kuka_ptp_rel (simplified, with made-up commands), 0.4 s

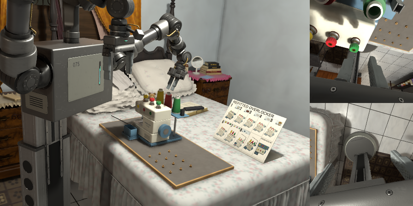R joints 163 15 -121 118 -44 56 -162, 376 -111 1313, 0 0 -100, 0 -100 0, 110. L joints 144 54 105 78 42 65 16, 184 718 1059, -16 -42 -89, 92 -39 1, 28. Torso joints 797. Base. Camera 937 -912 1529, -44 84 -30, 87 48 7

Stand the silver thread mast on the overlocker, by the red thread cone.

R: PTP_REL {A1 -0.27, A2 0.08, A3 -0.52, A4 -0.25, A5 -0.10, A6 -0.11, A7 -0.68}
L: PTP_REL {A1 -0.20, A2 -0.47, A3 0.20, A4 0.40, A5 -0.07, A6 -0.11, A7 0.17}
SET_base({forward 0.3, left -0.2, turn_left 12.20})
